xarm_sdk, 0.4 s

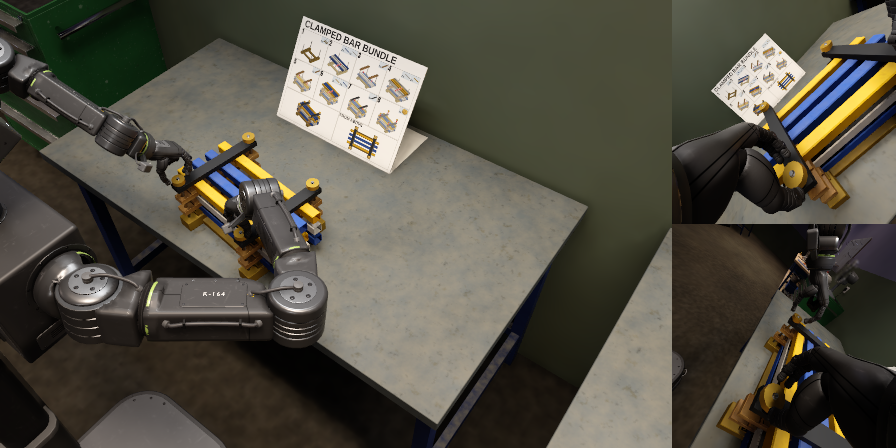R 449 -118 170, 0 0 -100, 27 96 0, 32, tips 11 20 103, 20 64 105, 5 65 105, -8 34 56, -18 33 50. L 477 119 176, 0 0 -100, -99 15 0, 38, tips 13 -14 104, 20 -64 105, 6 -65 105, -8 -34 55, -18 -32 50. Base. Camera -108 -843 1190, 51 42 -75, 61 -79 -2
right.set_servo_cartesian([448.8, -117.9, 169.7, -179.9, 0.0, 164.4])
right.set_gripper_position(336)
right.move_thumb(10.8, 20.1, 103.2)
right.move_index(20.1, 64.4, 104.8)
right.move_middle(5.1, 64.7, 105.2)
right.move_ring(-8.2, 33.9, 55.5)
right.move_little(-17.6, 33.2, 49.7)
left.set_servo_cartesian([476.7, 119.1, 175.6, 179.7, 0.1, -98.4])
left.set_gripper_position(398)
left.move_thumb(13.0, -14.1, 104.2)
left.move_index(19.6, -64.3, 105.0)
left.move_middle(5.9, -64.7, 105.2)
left.move_ring(-8.4, -34.0, 55.1)
left.move_little(-18.1, -32.4, 49.7)
base.move(0.0, 0.0, 0.0)

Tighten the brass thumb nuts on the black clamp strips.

right.set_servo_cartesian([449.8, -115.5, 174.7, -179.9, 0.1, 164.6])
right.set_gripper_position(282)
right.move_thumb(10.9, 22.1, 103.4)
right.move_index(20.0, 63.9, 104.8)
right.move_middle(5.1, 63.9, 105.3)
right.move_ring(-8.2, 34.2, 55.5)
right.move_little(-17.6, 32.6, 50.4)
left.set_servo_cartesian([477.0, 121.5, 175.0, 179.7, 0.0, -98.4])
left.set_gripper_position(396)
left.move_thumb(13.2, -14.0, 104.1)
left.move_index(19.5, -64.2, 105.0)
left.move_middle(5.8, -65.6, 105.1)
left.move_ring(-8.4, -34.0, 54.4)
left.move_little(-17.6, -32.5, 49.2)
base.move(-0.1, 0.2, 0.0)
